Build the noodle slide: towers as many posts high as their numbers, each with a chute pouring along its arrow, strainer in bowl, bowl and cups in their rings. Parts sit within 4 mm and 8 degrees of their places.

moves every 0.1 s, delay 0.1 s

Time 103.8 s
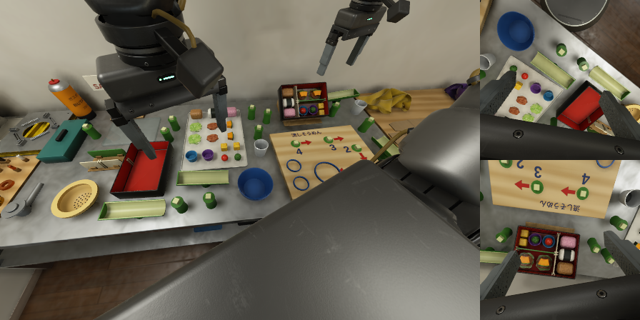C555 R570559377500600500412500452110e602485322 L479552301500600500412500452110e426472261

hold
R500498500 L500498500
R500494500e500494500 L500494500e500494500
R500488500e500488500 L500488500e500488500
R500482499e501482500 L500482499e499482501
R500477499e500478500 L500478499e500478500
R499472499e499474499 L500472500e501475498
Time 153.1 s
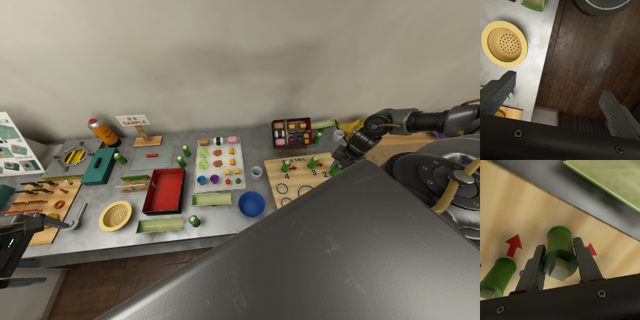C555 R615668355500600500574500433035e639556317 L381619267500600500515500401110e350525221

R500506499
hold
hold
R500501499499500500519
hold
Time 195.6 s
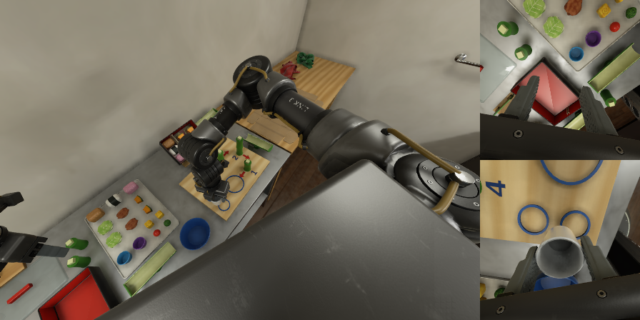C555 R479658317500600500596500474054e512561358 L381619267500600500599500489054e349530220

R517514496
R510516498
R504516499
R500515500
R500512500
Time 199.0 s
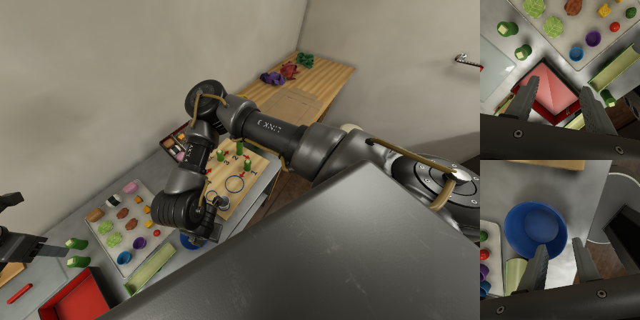C555 R469654283488599503596512474033e484563336 L381619267500600500599500489054e348530220

R500526501
R501538501
R500539501
R500534500
R500524500
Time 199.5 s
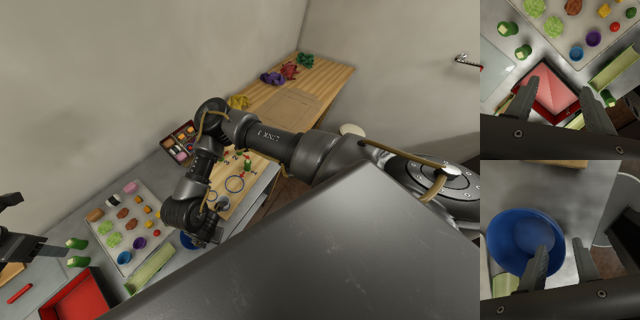C555 R469670283489599503596512474033e487577335 L381619267500600500599500489054e348530220

R501513500
hold
hold
R500500500500500500468
hold
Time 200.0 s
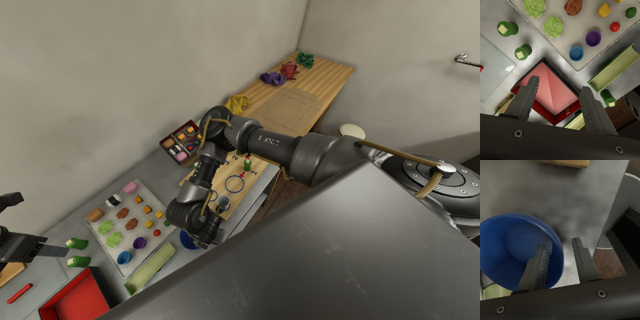C555 R469673283488599503596512474033e488580336 L381619267500600500599500489054e348530220

hold
hold
hold
hold
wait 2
R500488500
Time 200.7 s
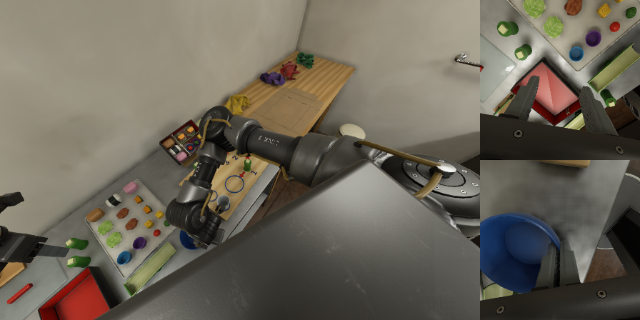C555 R469673283488599503596512474004e488580336 L381619267500600500599500489054e348530220

R501474500500501500500
R501459502500503500500e490463504
R504452506500506500500e491452506
R510455519500511500500e500445513
R518463531500515500500e514451523
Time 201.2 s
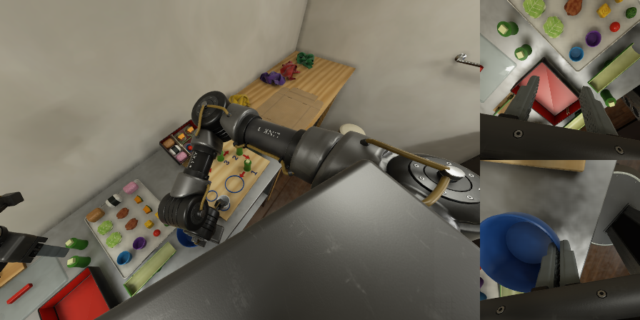C555 R470657285488599504594512469003e486562338 L381619267500600500599500489054e349530220

R524475543500518500500e529463532
R527484547500518500500
R528493549500518500500
R529498550500517500500
R528502549500517500500
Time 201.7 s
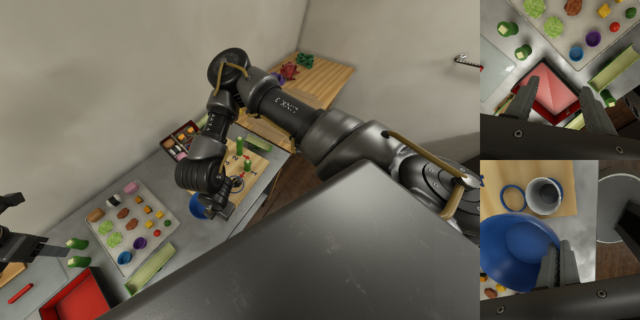C555 R482649305490599507581512443003e505552354 L381619267500600500599500489054e348530220

R528506548500517500500
R527512547500518500500
R525517544500517500500
R519520533501514500500
R511520520501510500500
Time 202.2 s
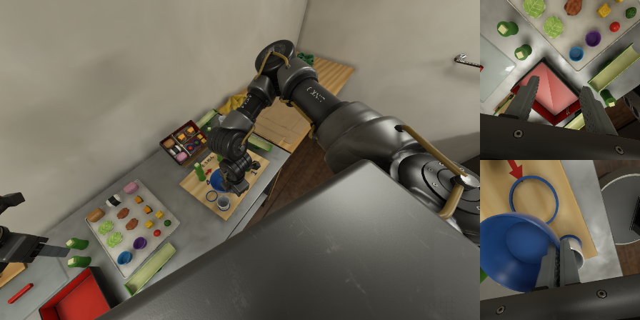C555 R494654328492599509562512422003e532556366 L381619267500600500599500489054e348530220

R505513508
hold
hold
hold
hold
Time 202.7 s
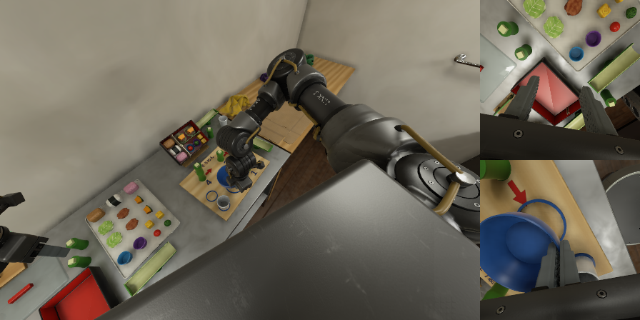C555 R497658331493599510557512418003e534559366 L381619267500600500599500489054e349530220

R505504499
R510508498
R512512498
R511513498
R507516499
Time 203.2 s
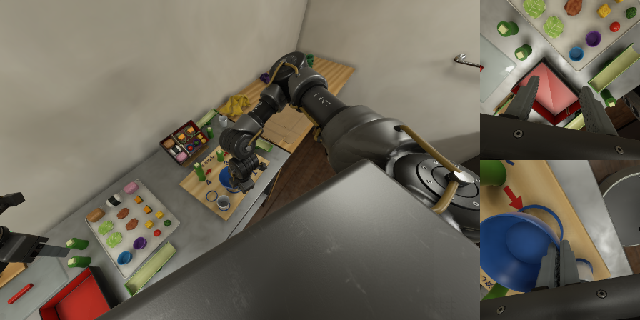C555 R500662330493599510557512419003e537563366 L381619267500600500599500489054e348530220

R503516499
R500515500
R499511500
R500507500
hold
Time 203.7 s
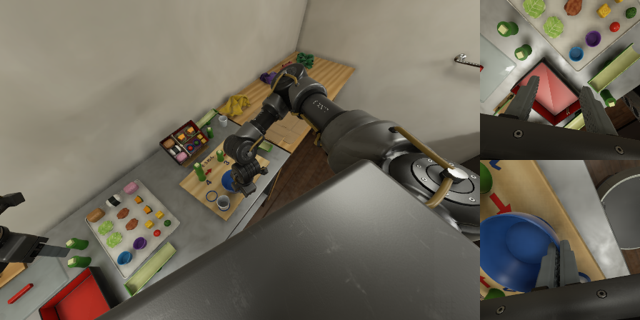C555 R501668330493599510557512418003e539569365 L381619267500600500599500489054e348530220

hold
hold
R500501500499501500523
hold
hold
hold
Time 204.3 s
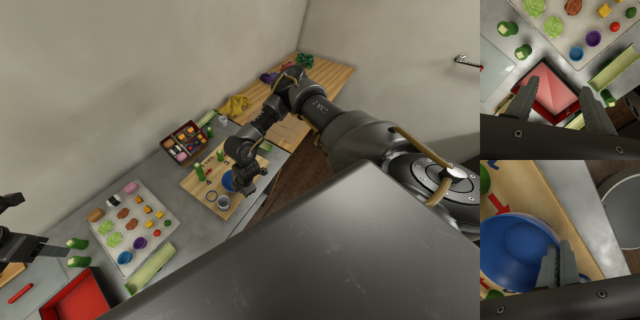C555 R501668330493599510556512418014e539569366 L381619267500600500599500489054e348530220

hold
hold
hold
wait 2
R500488504499502500500
R499477510498504500500
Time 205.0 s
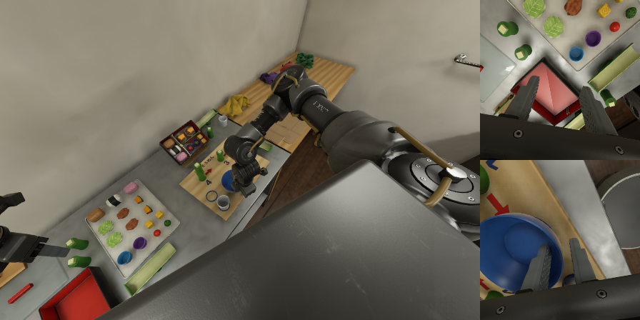C555 R501668330493599509555512418026e539568366 L381619267500600500599500489054e348530220

R495470526496509501500
R492473540495513502500
R490477552494516504500
R489481556494516504500
R489484556494516504500
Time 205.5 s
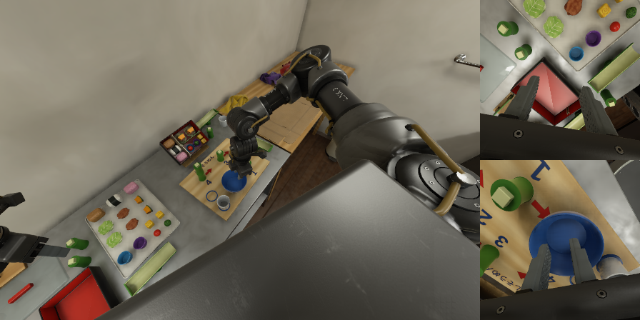C555 R497655349490599503537506407026e553556368 L381619267500600500599500489054e348530220

R489486555495515504500e516488501
R491489545496513504500 Le500501499
R493492533497510503500
R496494517
hold
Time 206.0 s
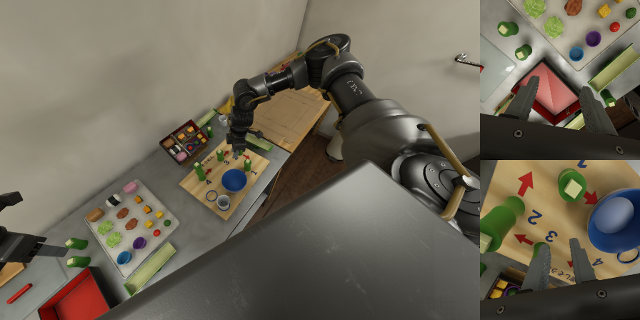C555 R494650369485599498518501402026e558552368 L381619267500600500599500489054e349530220

R500500501
R500500500
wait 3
R500501499
hold
hold
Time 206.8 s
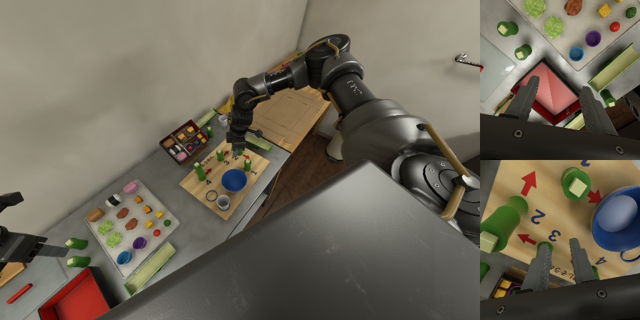C555 R494650369485599499518502402026e557552368 L381619267500600500599500489054e348530220

hold
hold
B500500494
B500500485
B500500473
R502500501 B500500462
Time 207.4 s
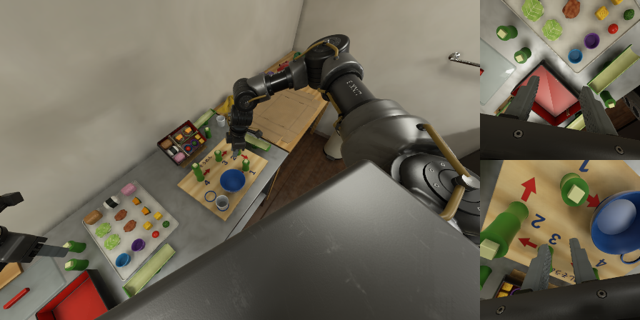C555 R494650369485599499518502402026e558552369 L381619267500600500599500489054e349530220

R503500501 L502499502 B500500451
B500500442
L501500501500501500500 B500500434
R501500500 L501500501 B500500428
R501500500 B500500423
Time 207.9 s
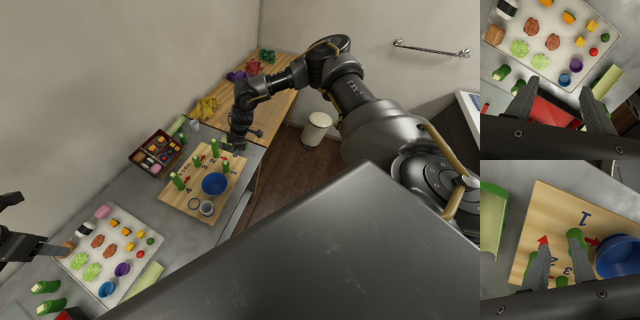C555 R494650369485599499518502402026e558552368 L381619267500600500599500489054e349530220

B500500420
B500500417
R501500500 B500500416
R501500499500501500500 B500500417
B500500418
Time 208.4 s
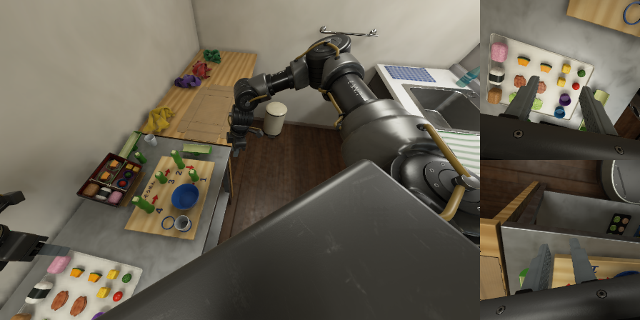C555 R494650369485599499518502402026e554552370 L381619267500600500599500488054e349530216

B500500423
B500500428
B500500435
R499500500 B500500444
L499500498 B500500452
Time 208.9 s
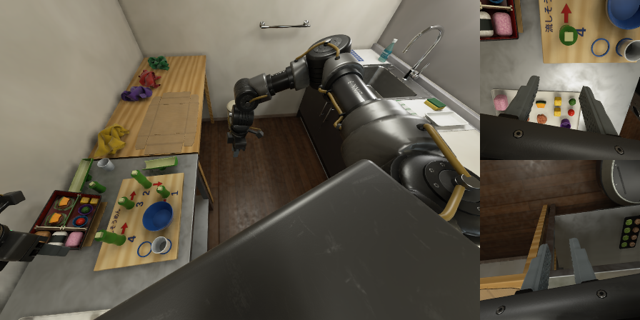C555 R494650369485599499517502402026e558552368 L381619267500600500599500488054e348530221

B500500462
R499499499 B500500472
R499499499500499500500 B500500484
R498499499 L499500498 B502500494
B509500500
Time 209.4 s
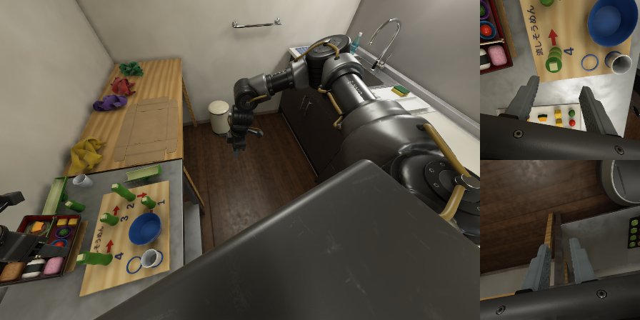C555 R494650369485599499518501402026e557552368 L381619267500600500599500488054e348530220

B520500501
B532500500
B543500500
B553500500
R499502503 B560500500
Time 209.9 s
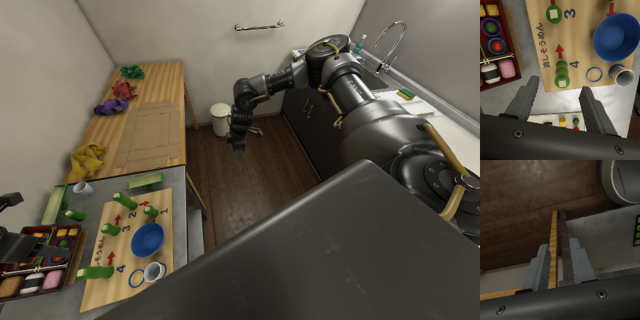C555 R493650369485599499518502402026e557552369 L381619267500600500599500489054e348530220

L500500501500499500500 B566500499
B567500499
L500500500 B569500499
B566500500
B562500500
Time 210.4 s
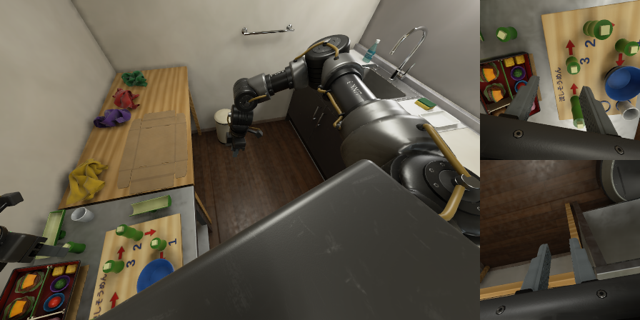C555 R494650369485599499518501402026e558552368 L381619267500600500599500489054e349530220

B556500500
B548500499
B537500499
B526500500
B514500500
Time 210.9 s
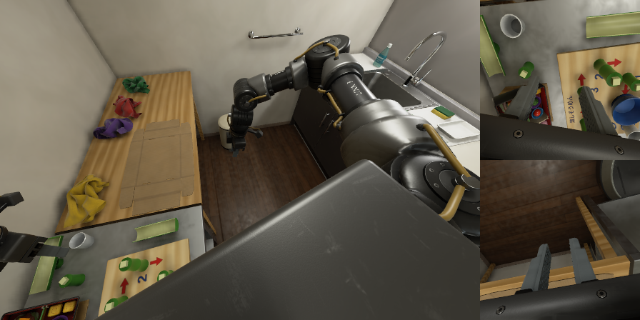C555 R494650368485599498518501402026e558552367 L381619266500600500599500489054e349530219

B504500502
B499500508
B499500516
B500500525
L498501500 B500500533
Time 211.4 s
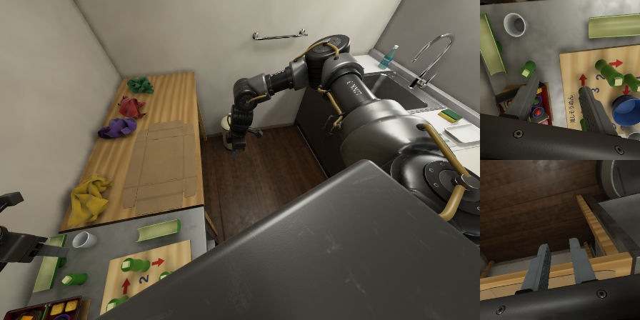C555 R493650369485599499518502402026e557552369 L381618267500600500599500489054e348530221

R497501501 B500500540
B500500546
B500500553
B500500560
L500500499 B500500566
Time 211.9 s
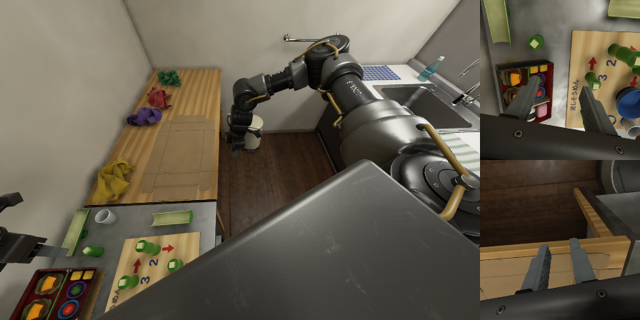C555 R493650369485599499518501402026e557552368 L381619267500600500599500489054e348530220

R499500500 B500500571
L499500499 B500500575
B500500580
B500500582
B500500585
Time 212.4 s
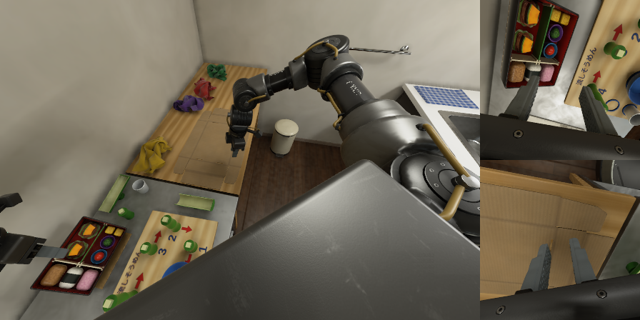C555 R493650369485599499518501402026e557552368 L381619266500600500599500489054e348530219

R500500500 B500500588
B500500589
B500500588
B500500589
B500500588
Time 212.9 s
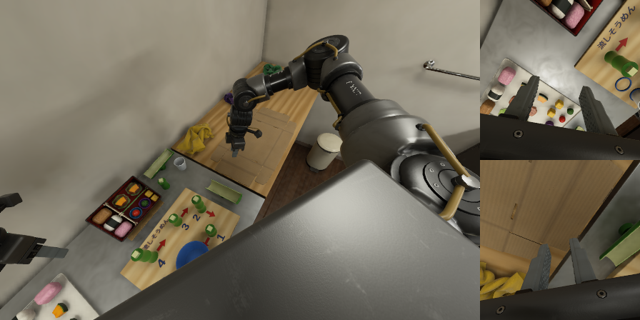C555 R493650369485599499518501402026e557552368 L381619266500600500599500489054e348530219

R500499499 B500500586
B500500583
B500500580
R501500500 B500500575
B500500571
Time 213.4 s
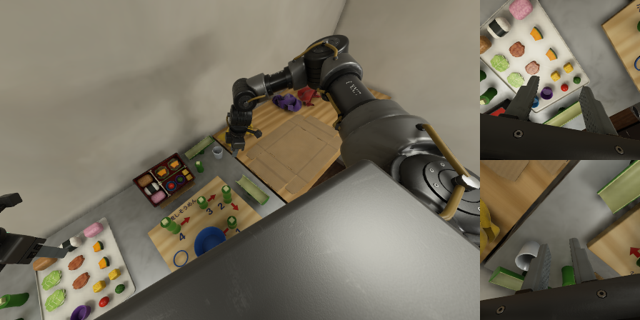C555 R493650369485599499518501402026e557552368 L381619266500600500599500489054e348530219

B500500565
B500500559
R501500500 B500500553
L501500501 B500500547
B500500540
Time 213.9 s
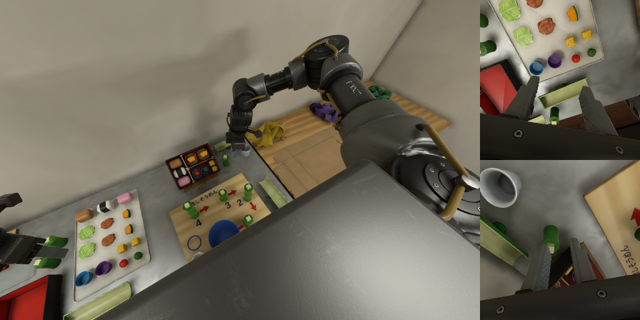C555 R493650369485599499518501402026e557552368 L381619266500600500599500489054e348530220

R501500500 B500500533
R502500500 B500500524
B500500516
R502500501 L501499501 B500500508
hold
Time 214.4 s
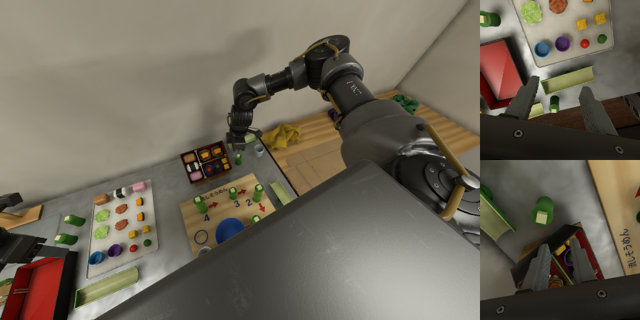C555 R494650369485599499518502402026e558552369 L381619267500600500599500489054e349530220

hold
hold
L500500500
hold
hold
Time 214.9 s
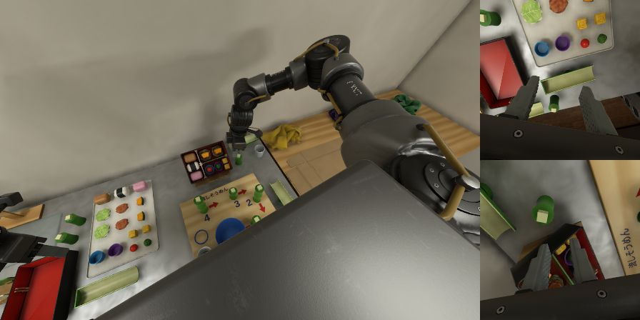C555 R494650369485599499518501402026e558552368 L381619267500600500599500489054e348530220

R504507508499503501528
R508515515499506501500
R510519519499508502500
R508516516499507502500
R506510510499505501500
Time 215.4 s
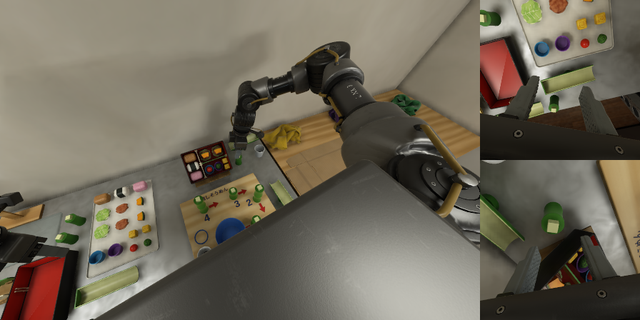C555 R496656375483599499510500400054e561557368 L381619267500600500599500489054e348530220

R502504504
hold
hold
hold
hold
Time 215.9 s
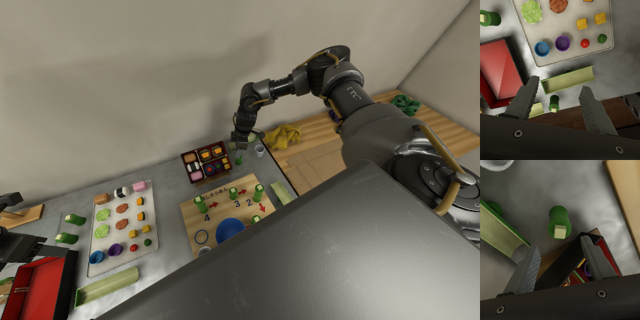C555 R497657376483599498508500400054e561558368 L381619267500600500599500489054e349530220

R501512499
R501524498
R501535498
R500536499
R501532499e492518498
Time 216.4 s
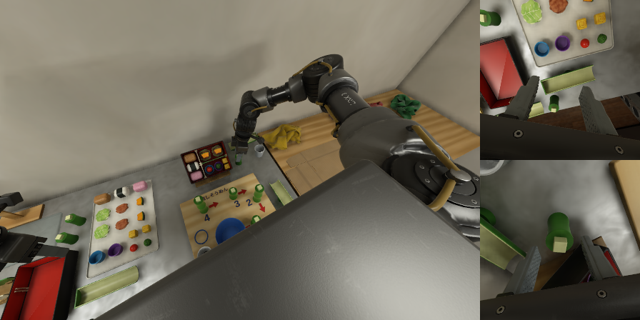C555 R497668376483599498508500400054e559565367 L381619267500600500599500489054e348530220

R500523499
R500512500501500501500
hold
hold
R500499500500500500470
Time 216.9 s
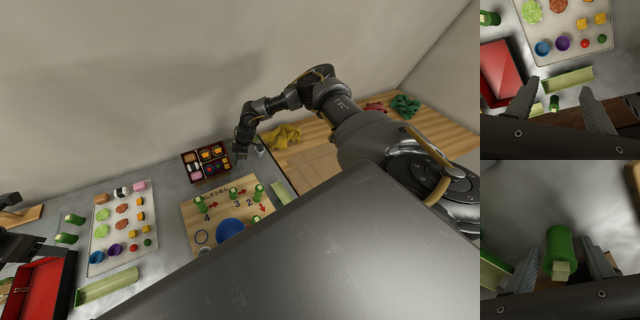C555 R497674375482598499508500400054e558568367 L381618267500600500599500489054e348530220

hold
hold
hold
hold
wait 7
R500488500500498500500
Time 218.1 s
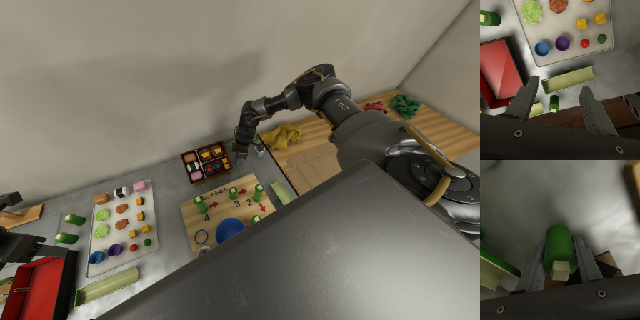C555 R497674375482598499508500400035e558568367 L381618267500600500599500489054e348530220

R499474499500495500500
R498459495500489500500
R499452488500484500500
R497451480500482500500
R495453472500481500500e500466501 Le500499500
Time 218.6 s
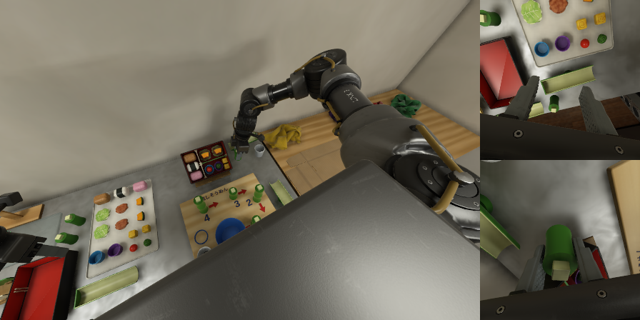C555 R496654370483598496529501404035e561556368 L381618267500600500599500489054e348530220

R493461463499481499500
R491467457499480499500
R490478451500481499500
R489485448500481500500
R489493446500481500500
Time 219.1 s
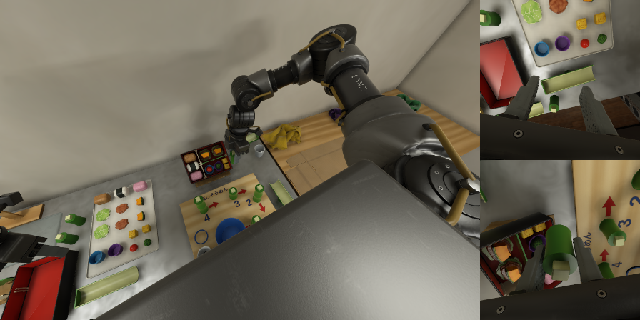C555 R492642351485599491555501417035e556547368 L381618267500600500599500489054e348530220

R490497449499482500500e471497499
R492501457499485500500
R494502469499489500500
R497502483500494500500
hold
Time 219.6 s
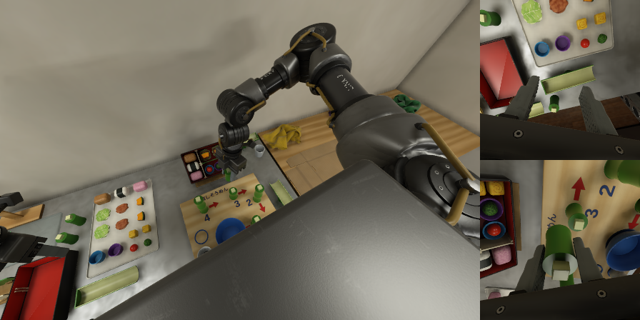C555 R488642333488599488572500431035e545547368 L381619267500600500599500489054e349530220

hold
hold
hold
R504505491
R508510483
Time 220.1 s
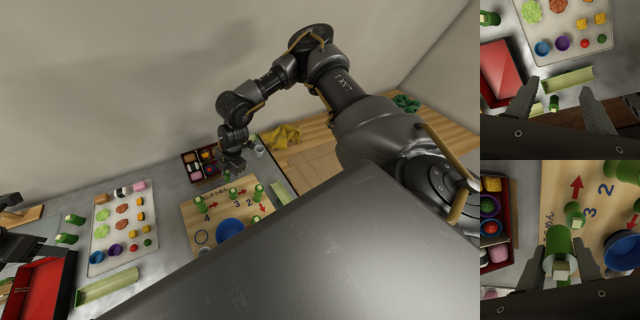C555 R489642332488598488573501431035e544547368 L381619267500600500599500489054e348530220

R510515480
R509516485499500500500
R506518491
R503517496
R500514499
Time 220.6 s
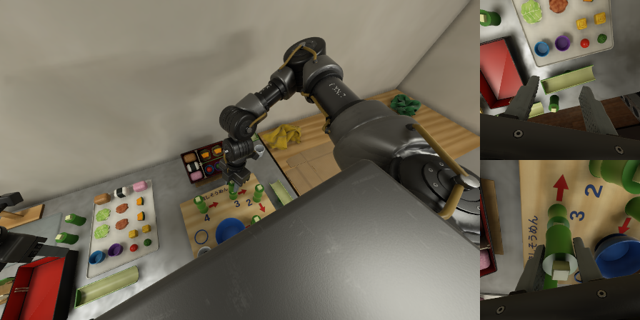C555 R492650325488598487572500431035e544555368 L381619267500600500599500489054e348530220

R500512500
R499510500
R500509500
R500506500
hold
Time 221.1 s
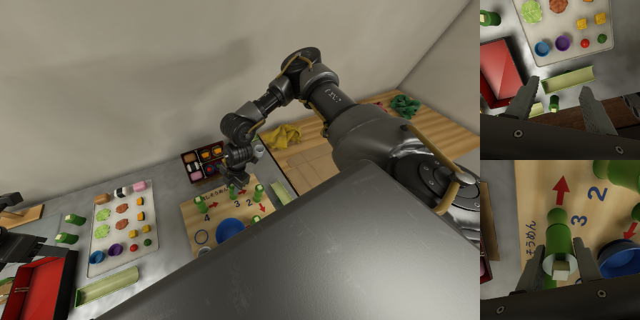C555 R492655325488598487573500431035e544559368 L381619267500600500599500489054e348530220

hold
hold
R500500500500500500519
hold
hold
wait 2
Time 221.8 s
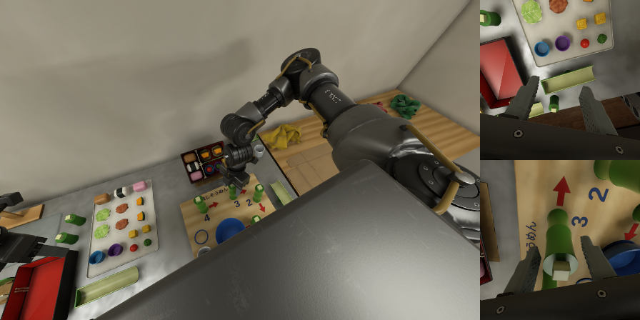C555 R492655325488598487573500431054e544559368 L381619267500600500599500489054e348530220

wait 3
R505490504501499500500
R510482510501498499500
R522481524502496499500e527476503
R532488536502494498520e537479502
R539495545503493498500
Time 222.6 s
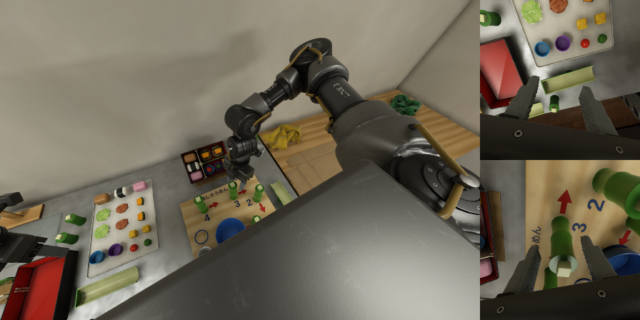C555 R499649333490599489576500435054e553552369 L381619267500600500599500489054e349530220

R540499547503492497500
R539501547503492497500
R537502549503492497500
R535503549504493498500e532495494
R533505550504493498500e527495495
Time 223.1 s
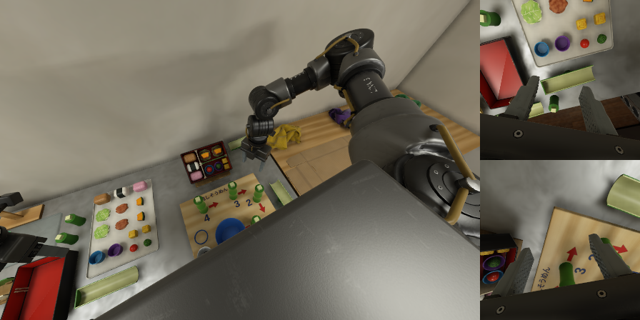C555 R519649359495600493584500446074e573547367 L381618267500600500599500489054e348529220

R531506551504493498500
R528507554504492498500e516506496 Le500498502
R520511554504492498500e506511499
R511511553504493498500
R498510543503494498500
